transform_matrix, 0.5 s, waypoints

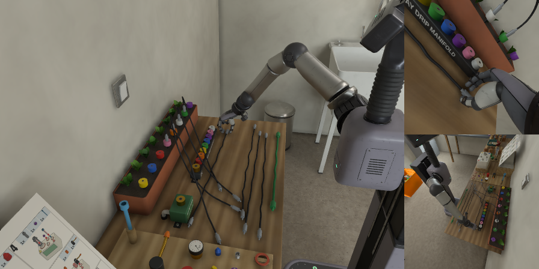R 537 -383 16, -1 -2 -100, 100 -4 -1, 21, tips 13 23 104, 20 56 105, 5 56 105, -8 34 56. Base. Camera 325 809 808, 22 -80 -56, -97 -24 -5
matrix: 0.043 0.999 -0.010 0.537 0.999 -0.043 -0.021 -0.383 -0.021 -0.009 -1.000 0.016; gripper: 0.021; thumb: 0.013 0.023 0.104; index: 0.020 0.056 0.105; middle: 0.005 0.056 0.105; ring: -0.008 0.034 0.056
base: 0.000 0.000 0.000

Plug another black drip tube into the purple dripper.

matrix: 0.043 0.999 -0.009 0.537 0.999 -0.043 -0.020 -0.383 -0.021 -0.008 -1.000 0.011; gripper: 0.016; thumb: 0.013 0.026 0.104; index: 0.020 0.052 0.105; middle: 0.005 0.052 0.105; ring: -0.008 0.034 0.055
